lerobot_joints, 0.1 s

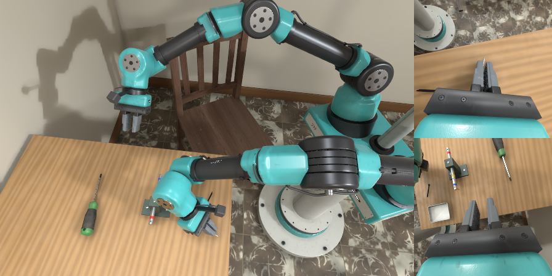R joints 9 57 58 -152 -54 -92, 856 -197 172, 29 62 -73, 91 -42 0, 18. L joints -15 71 65 -33 94 -8, 689 129 31, -47 47 -74, 69 72 2, 4. Camera 789 298 824, -19 -51 -84, -96 27 5
{"right_j1.pos": 9.3, "right_j2.pos": 57.0, "right_j3.pos": 58.2, "right_j4.pos": -152.0, "right_j5.pos": -53.7, "right_j6.pos": -92.0, "right_grip.pos": 19, "left_j1.pos": -15.3, "left_j2.pos": 70.7, "left_j3.pos": 65.2, "left_j4.pos": -33.4, "left_j5.pos": 93.6, "left_j6.pos": -8.4, "left_grip.pos": 5}

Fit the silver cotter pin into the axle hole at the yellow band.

{"right_j1.pos": 9.3, "right_j2.pos": 57.0, "right_j3.pos": 58.2, "right_j4.pos": -152.0, "right_j5.pos": -53.7, "right_j6.pos": -92.0, "right_grip.pos": 19, "left_j1.pos": -16.4, "left_j2.pos": 69.0, "left_j3.pos": 68.2, "left_j4.pos": -36.8, "left_j5.pos": 91.2, "left_j6.pos": -4.0, "left_grip.pos": 6}
